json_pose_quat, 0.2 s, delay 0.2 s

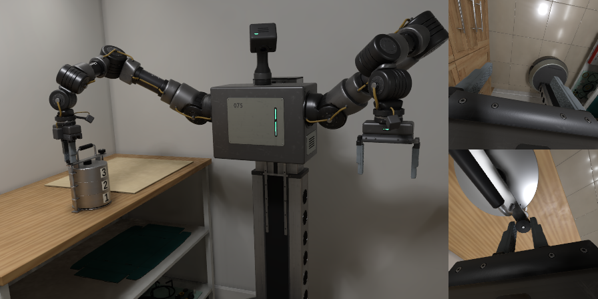R 463 -565 1047, 0 0 -100, 24 97 0, 27. L 451 475 1082, 0 0 -100, 0 -100 0, 110. Base. Camera 1528 587 1368, -87 -45 -21, -45 89 -4
{"right": {"position": [0.463, -0.565, 1.047], "rotation": [0.002, 0.122, 0.992, -0.001], "gripper": 0.027}, "left": {"position": [0.451, 0.475, 1.082], "rotation": [0.000, 1.000, 0.000, 0.000], "gripper": 0.110}, "base": [0.000, 0.000, 0.000]}

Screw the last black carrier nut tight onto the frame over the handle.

{"right": {"position": [0.464, -0.566, 1.046], "rotation": [0.001, 0.468, 0.884, -0.002], "gripper": 0.042}}
